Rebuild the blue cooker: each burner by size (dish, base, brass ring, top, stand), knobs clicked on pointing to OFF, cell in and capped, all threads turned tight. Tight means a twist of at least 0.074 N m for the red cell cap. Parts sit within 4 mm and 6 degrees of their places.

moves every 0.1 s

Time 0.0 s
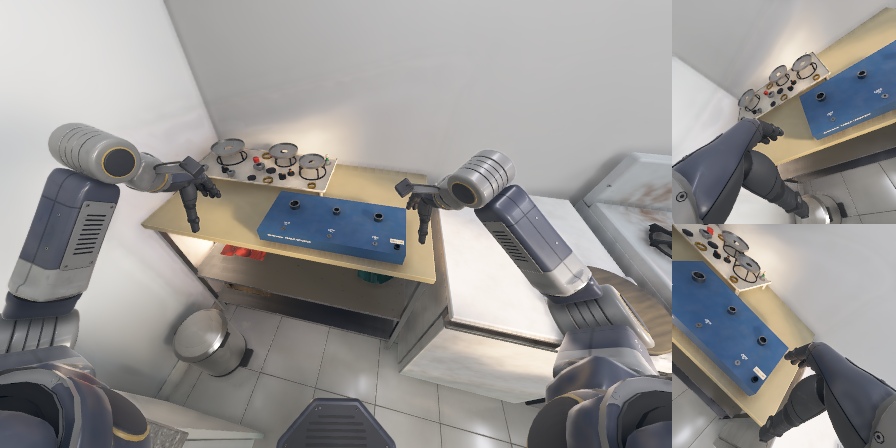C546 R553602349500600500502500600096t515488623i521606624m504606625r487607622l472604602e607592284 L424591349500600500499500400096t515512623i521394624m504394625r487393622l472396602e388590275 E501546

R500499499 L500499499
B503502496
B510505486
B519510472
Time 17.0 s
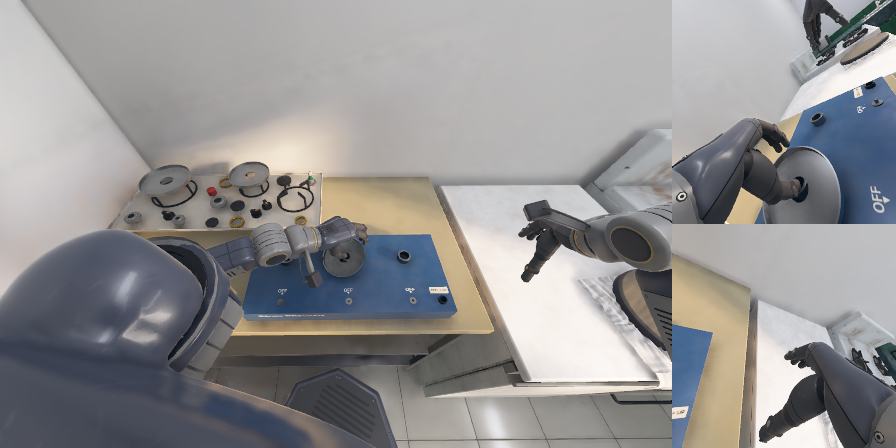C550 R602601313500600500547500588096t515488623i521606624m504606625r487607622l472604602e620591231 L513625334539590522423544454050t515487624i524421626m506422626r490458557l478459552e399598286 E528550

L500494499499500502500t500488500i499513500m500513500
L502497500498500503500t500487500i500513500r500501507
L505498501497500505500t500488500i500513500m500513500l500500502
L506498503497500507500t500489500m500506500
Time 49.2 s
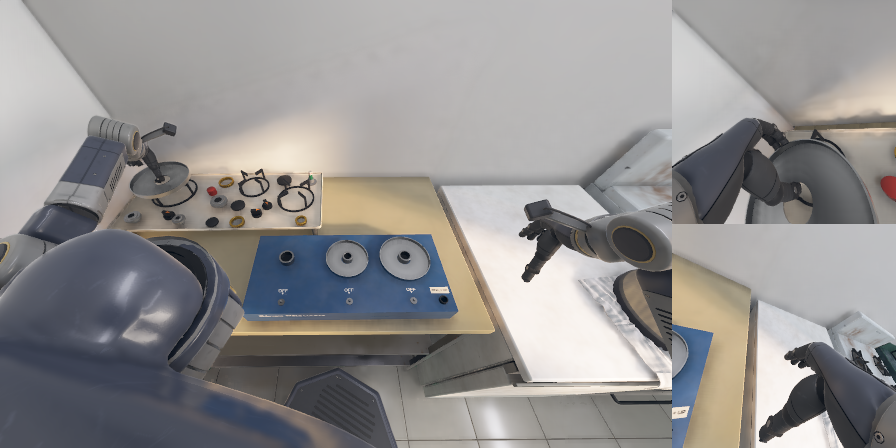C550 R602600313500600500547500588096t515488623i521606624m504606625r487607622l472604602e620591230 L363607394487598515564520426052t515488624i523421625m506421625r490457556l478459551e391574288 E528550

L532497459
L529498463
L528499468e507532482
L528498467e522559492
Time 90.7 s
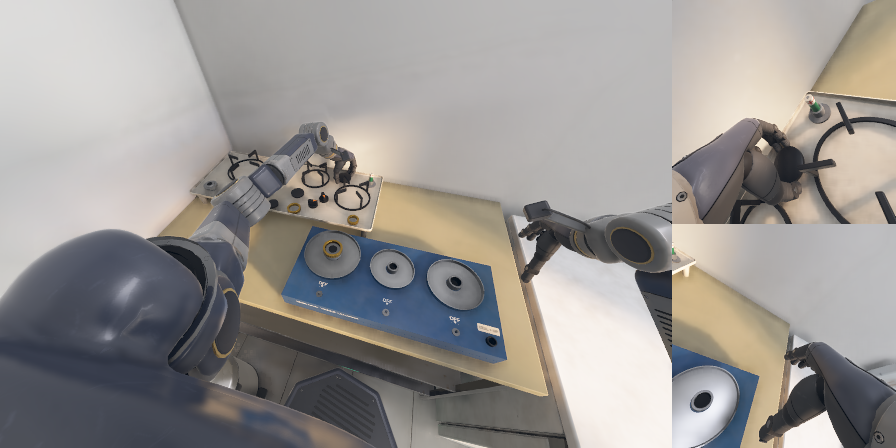C550 R602601313500600500547500588096t515488623i521606624m504606625r487607622l472604602e620591230 L510634420502600502428502431052t515489625i524422626m506421625r490460566l479461559e451586335 E528550

L500499498t501484498i499506499m500508499r500500497l500500497
L500493498t501479497i499509499m500509498l501500497e499494502
L500484498t501481497m500509498r500500497
L499471496t501480497i499511498m500511497r500500497l501499498
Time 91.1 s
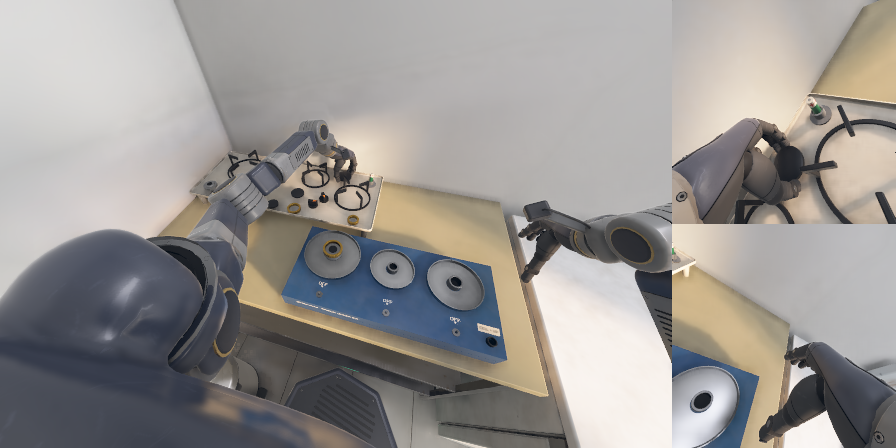C550 R602601313500600500547500588096t515488623i521606624m504606625r487607622l472604602e620591230 L510631420501600502428502431049t515486624i524422626m506423625r490460563l479461557e449584335 E528550

L498462489l501499498
L497462476r500500497l500500498
L495470463i499510499r500500497l500500498e469500492
L494483454e467506488
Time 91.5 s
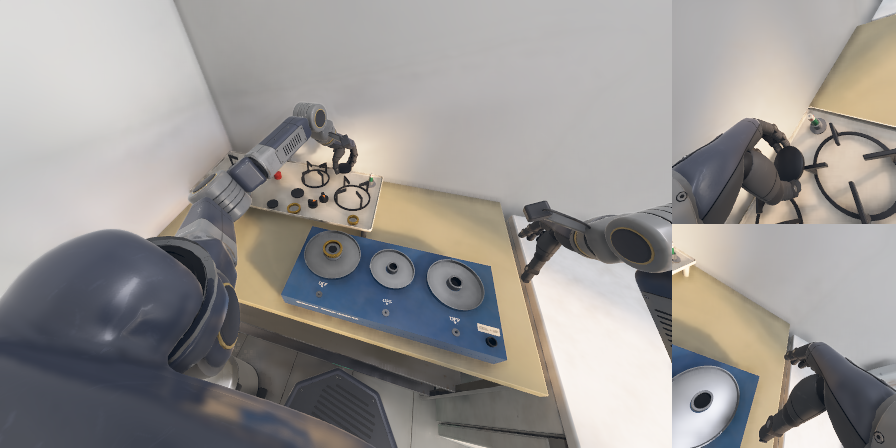C550 R602601313500600500547500588096t515488623i521606624m504606625r487607622l472604602e620591230 L509616411502600502428503431048t515486624i524423625m506423625r490460560l479460554e439582334 E528550

L494493450r500499497l500499498e469512484
L494498448e473514482
L494500448e476514481
L495500448r499499499l500499499e478514481
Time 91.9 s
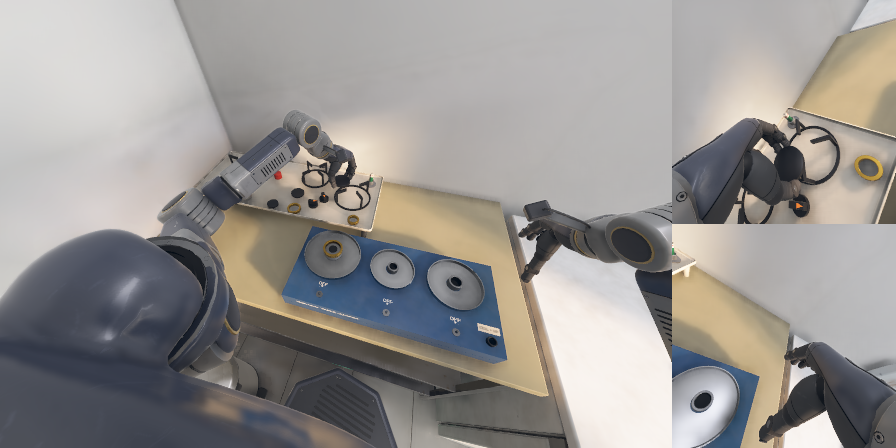C550 R602601313500600500547500588096t515488623i521606624m504606625r487607622l472604602e620591230 L506614392502600503428503430048t515486624i524423626m506423625r490459557l479459552e426588326 E528550

L494500448e481513481
L494500448e483512481
L494500448r500499499e484511481
L494500448e486511481
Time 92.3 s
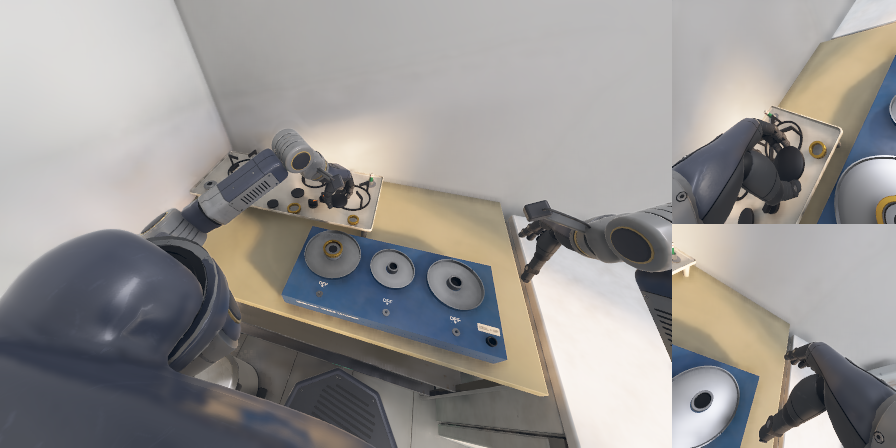C550 R602601313500600500547500588096t515488623i521606624m504606625r487607622l472604602e620591230 L504615369502600503428503430048t515486624i524423626m506423625r490458556l478458551e417593317 E528550

L495500449e487512481
L495501450e490510482
L495502452e491509483
L495503460e493509484
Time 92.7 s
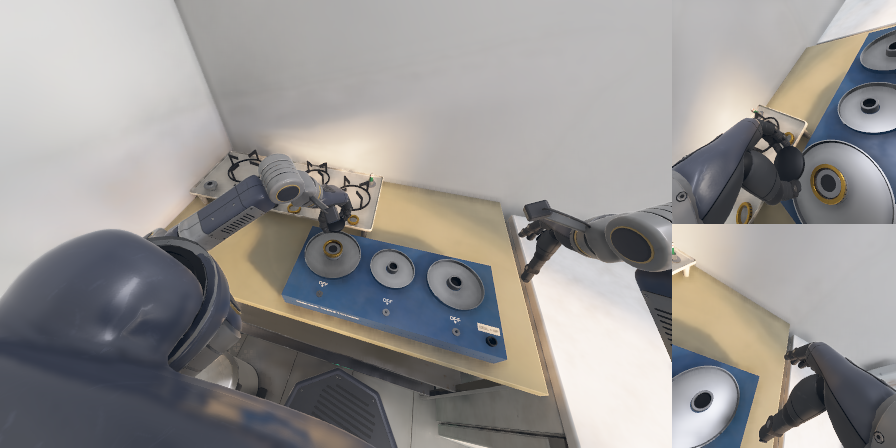C550 R602601313500600500547500588096t515488623i521606624m504606625r487607622l472604602e620591230 L501615345502600503428503430048t515486624i524423626m506423625r490457556l478458551e412598308 E528550

L496505469e495508487
L498507480
L499507490
L500504496
